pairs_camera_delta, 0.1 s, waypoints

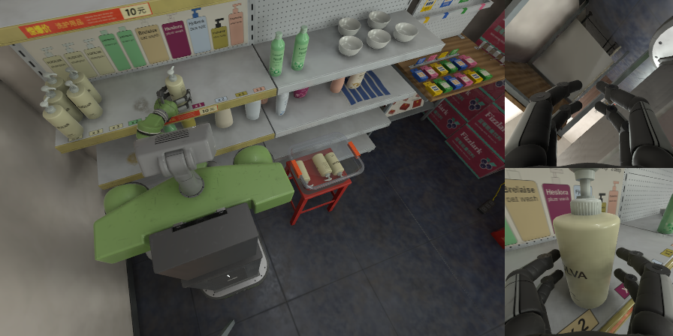R -325 -327 1037, 25 -76 61, 97 22 -12, 82, tips 18 -49 147, 18 49 147, -18 49 147, -18 -51 147. L -350 588 1286, 20 94 -29, 65 9 75, 20, tips 18 18 146, 18 -18 147, -18 -18 147, -18 18 147. Base. Camera 1863, 0 -47 -88

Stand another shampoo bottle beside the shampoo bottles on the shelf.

R: rotation rx=+0.0 ry=-0.1 rz=-0.2 grip=-10 thumb thumb_x=+0 thumb_y=+3 thumb_z=+0 index index_x=+0 index_y=-7 index_z=+0 middle middle_x=+0 middle_y=-7 middle_z=+0 ring ring_x=+0 ring_y=+7 ring_z=+0 | L: position x=+0 y=+0 z=+0 rotation rx=+0.2 ry=-0.1 rz=+0.2 grip=-1 thumb thumb_x=+0 thumb_y=+0 thumb_z=+0 index index_x=+0 index_y=+1 index_z=+0 middle middle_x=+0 middle_y=+1 middle_z=+0 ring ring_x=+0 ring_y=+0 ring_z=+0 | base forward=+0 left=+1 turn_left=+0.0
